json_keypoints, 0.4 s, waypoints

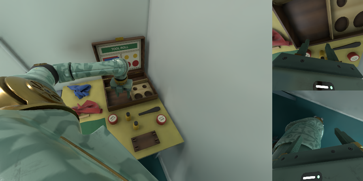R 186 -193 606, 0 0 -100, 0 -100 0, 110. L 372 378 880, 0 0 -100, 53 -85 0, 55. Base. Head 41 49. Camera 119 52 1387, 50 43 -75, 66 -75 0
{"right": {"points": [186.3, -192.6, 726.3, 186.2, -127.6, 606.4, 186.2, -257.6, 606.3]}, "left": {"points": [373.1, 377.3, 999.8, 392.2, 345.8, 879.6, 352.8, 409.3, 879.9]}, "base": [0.0, 0.0, 0.000], "head": [0.720, 0.850]}

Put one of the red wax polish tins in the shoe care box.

{"right": {"points": [186.2, -192.8, 726.3, 186.2, -127.8, 606.3, 186.2, -257.8, 606.3]}, "left": {"points": [328.9, 364.7, 1002.2, 339.5, 324.3, 882.0, 314.8, 405.4, 882.4]}, "base": [0.0, 0.1, -0.001]}
